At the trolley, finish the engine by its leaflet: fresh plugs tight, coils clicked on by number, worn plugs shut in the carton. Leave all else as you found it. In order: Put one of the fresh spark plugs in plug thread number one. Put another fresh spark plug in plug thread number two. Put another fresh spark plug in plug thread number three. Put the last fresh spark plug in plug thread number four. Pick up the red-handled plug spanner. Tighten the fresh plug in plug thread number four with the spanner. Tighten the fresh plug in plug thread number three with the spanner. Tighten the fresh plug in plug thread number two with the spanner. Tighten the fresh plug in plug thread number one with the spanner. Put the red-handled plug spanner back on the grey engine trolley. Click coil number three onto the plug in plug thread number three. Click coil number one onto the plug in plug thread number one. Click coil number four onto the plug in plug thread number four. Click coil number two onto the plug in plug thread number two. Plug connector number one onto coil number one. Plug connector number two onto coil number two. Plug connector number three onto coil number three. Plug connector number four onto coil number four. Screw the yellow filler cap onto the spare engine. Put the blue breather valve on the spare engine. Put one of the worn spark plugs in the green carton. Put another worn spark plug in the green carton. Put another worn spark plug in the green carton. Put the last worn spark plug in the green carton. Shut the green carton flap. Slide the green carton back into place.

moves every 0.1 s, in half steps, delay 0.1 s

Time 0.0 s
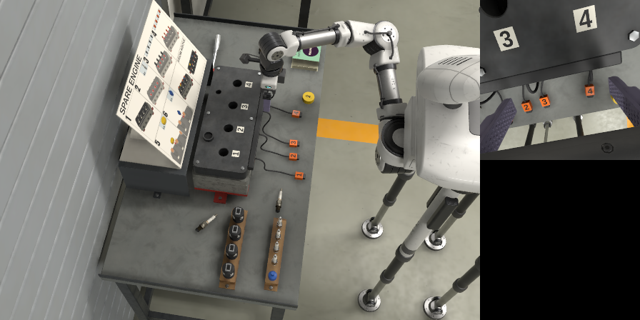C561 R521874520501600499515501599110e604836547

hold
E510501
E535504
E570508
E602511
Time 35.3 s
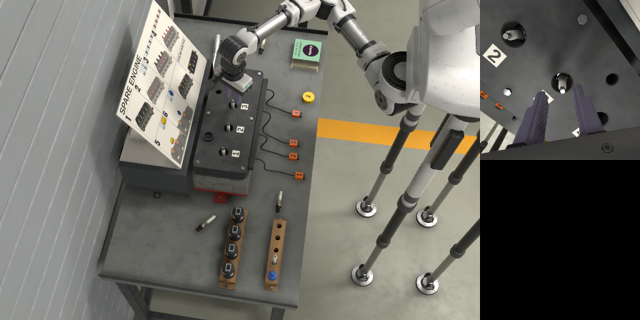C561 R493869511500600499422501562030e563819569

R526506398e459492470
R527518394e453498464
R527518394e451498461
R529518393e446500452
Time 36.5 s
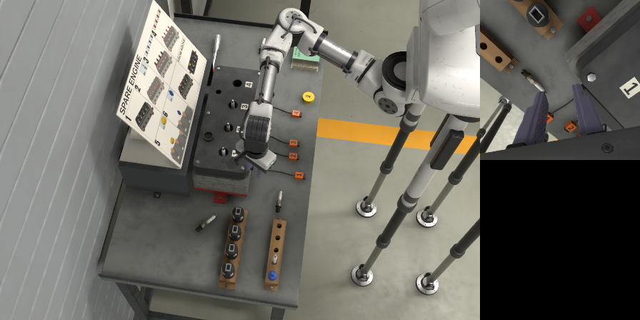C561 R510875446500600500422500563030e530815531

R527518394
R527516396
R527516396
R527518396e479506397
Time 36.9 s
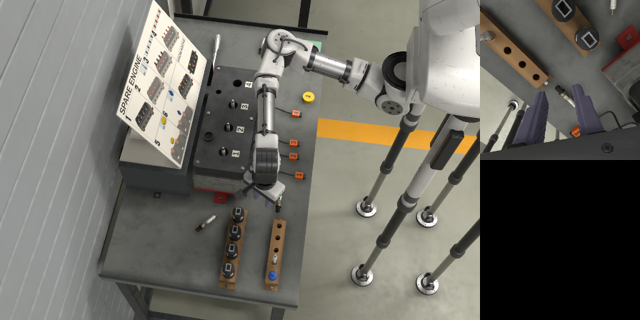C561 R515879427500600500422500563030e524816516

R529518395e485504397
R527518396e491510395
R527522400e496514403
R518538427
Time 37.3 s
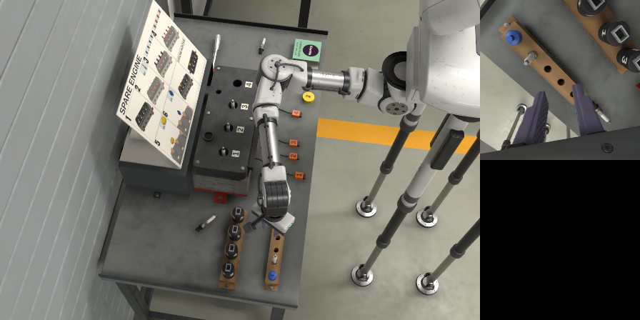C561 R521882405500600500422500562030e520818495

R511548460500500500500
R505536485
hold
hold
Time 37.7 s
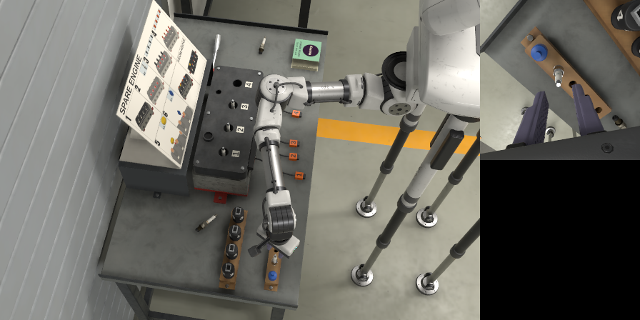C561 R524890395501600501422500563030e520823484

hold
R499522498
R499544498498500501500
R500556500e498524501
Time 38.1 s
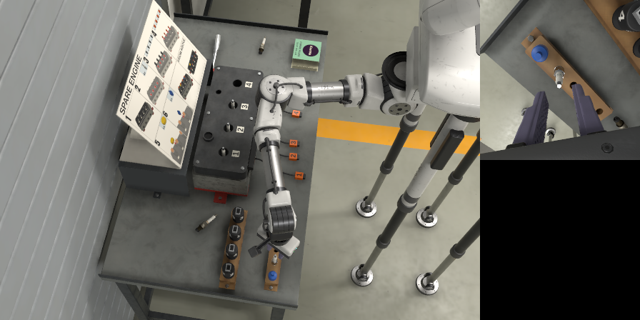C561 R524892394500600500422500563030e520823484

R500550500
R500530500
hold
hold
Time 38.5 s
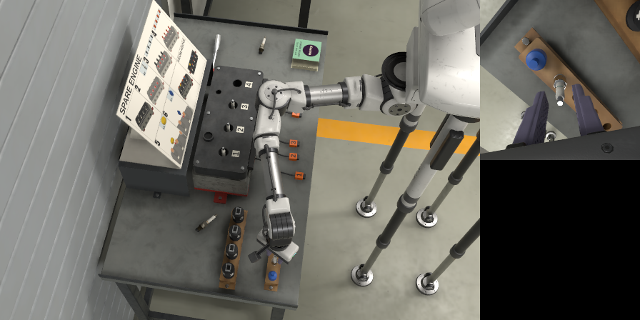C561 R524902394500600500422500563030e520828484

hold
R500500500499500498470
hold
hold
